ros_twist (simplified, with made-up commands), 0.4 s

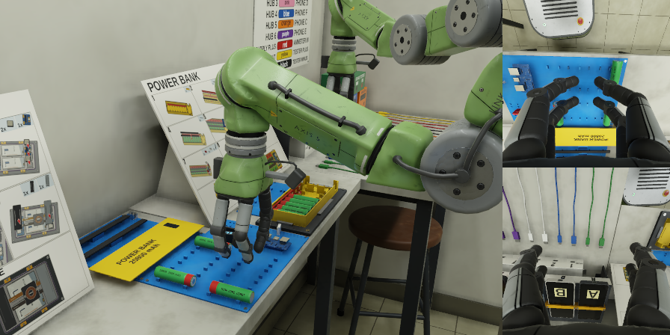R 327 -514 144, 0 0 -100, 0 100 0, 126, tips 18 -74 147, 18 74 147, -18 74 147, -18 -75 146. L 359 141 54, 0 2 -100, 11 99 2, 22, tips 19 19 146, 18 -19 146, -18 -19 147, -18 19 147. Base. Camera 127 829 420, 29 -90 -31, -95 -32 3

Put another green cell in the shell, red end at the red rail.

right_twist: {linear: {x: 0.000, y: 0.000, z: 0.000}, angular: {x: 0.00, y: 0.00, z: 0.00}}
right_gripper: {position: 0.126}
right_thumb: {thumb_x: 0.000, thumb_y: 0.000, thumb_z: 0.000}
right_index: {index_x: 0.000, index_y: 0.000, index_z: 0.000}
right_middle: {middle_x: 0.000, middle_y: 0.000, middle_z: 0.000}
right_ring: {ring_x: 0.000, ring_y: 0.000, ring_z: 0.000}
left_twist: {linear: {x: 0.009, y: 0.112, z: -0.008}, angular: {x: -0.05, y: 0.01, z: 0.00}}
left_gripper: {position: 0.022}
left_thumb: {thumb_x: 0.000, thumb_y: 0.000, thumb_z: 0.000}
left_index: {index_x: 0.000, index_y: 0.000, index_z: 0.000}
left_middle: {middle_x: 0.000, middle_y: 0.000, middle_z: 0.000}
left_ring: {ring_x: 0.000, ring_y: 0.000, ring_z: 0.000}
cmd_vel: {linear: {x: 0.000, y: 0.000}, angular: {z: 0.000}}
